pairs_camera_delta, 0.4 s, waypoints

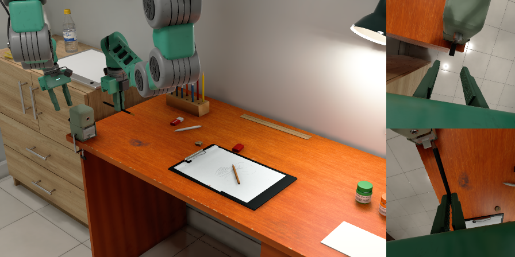R -261 -62 2016, 1 89 45, 67 -34 66, 7. L -497 -80 2184, 27 94 23, -67 35 -65, 46. Base. Camera 998, -1 -89 -45

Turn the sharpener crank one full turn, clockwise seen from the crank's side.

R: position x=-36 y=+64 z=+13 rotation rx=+0.2 ry=+0.3 rz=-0.4 grip=-7 | L: position x=+26 y=+57 z=+5 rotation rx=-0.4 ry=-0.1 rz=+0.3 grip=-14 | base forward=+0 left=+0 turn_left=+0.0
